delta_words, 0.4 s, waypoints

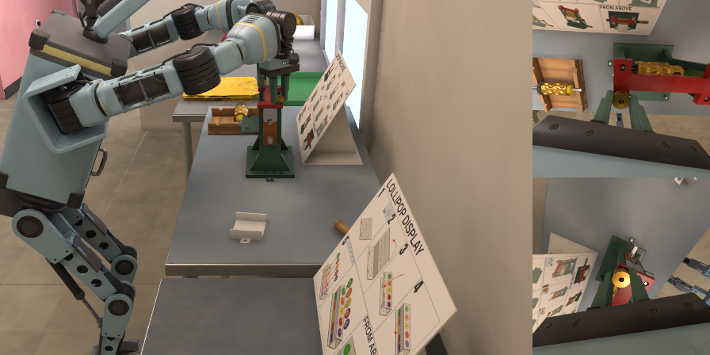R 37 516 1540, 0 100 0, -79 0 -61, 27. L -14 515 1697, 0 100 0, -18 0 -98, 28. Base. Camera 762, 0 45 89, 100 0 0

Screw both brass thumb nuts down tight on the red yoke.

R right 1 down 1 away 1 cw 55 close 6 L right 1 down 1 ccw 29 open 11 B500500500
